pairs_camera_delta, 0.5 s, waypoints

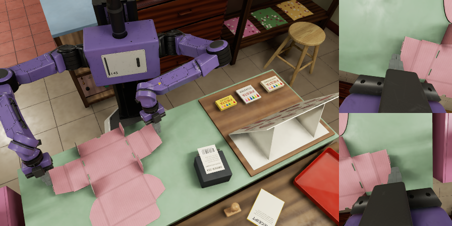R -478 268 1015, 11 77 62, -90 35 -27, 0. L -54 74 1149, 18 74 65, -85 45 -28, 0. Base. Camera 1031, -1 -58 -82

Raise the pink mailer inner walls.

R: position x=+72 y=-71 z=-36 rotation rx=+17.2 ry=-3.6 rz=+0.0 | L: position x=-69 y=-6 z=-81 rotation rx=+11.3 ry=-9.9 rz=+9.5 grip=+5 | base forward=+0 left=+0 turn_left=+0.1
